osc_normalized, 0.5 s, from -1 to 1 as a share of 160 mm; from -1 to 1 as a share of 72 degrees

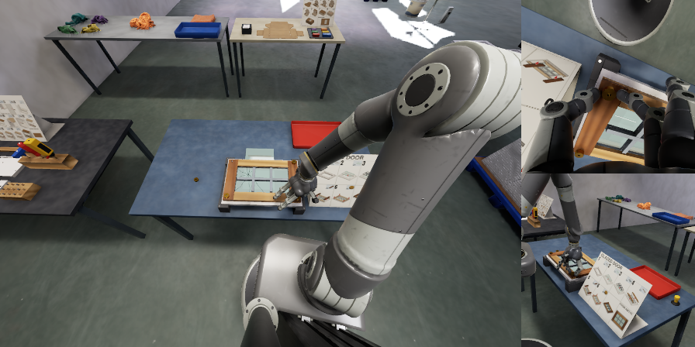R 400 64 920, 0 0 -100, -49 87 0, 28, tips 0 -26 176, 30 104 173, 0 25 178, -30 105 171. Base. Head 11 57. Camera 9 170 1681, 53 11 -84, 19 -98 0

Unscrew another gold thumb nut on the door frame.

[-0.002, -0.001, -0.001, -0.003, 0.005, -0.830, 0.61, 0.000, -0.007, 0.001, 0.000, 0.116, -0.085, 0.000, 0.000, 0.000, 0.000, 0.111, -0.078, 0.000, 0.000, 0.000, 0.000, 0.000]
